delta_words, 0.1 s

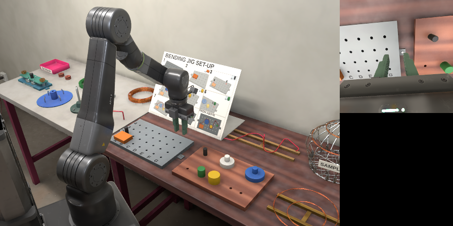R -16 769 1184, 0 100 1, 75 1 -66, 31. Base. Camera 881, -4 50 86, 100 8 0

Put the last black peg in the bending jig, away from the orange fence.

R right 49 down 1 near 28 tipaway 0 B500500500
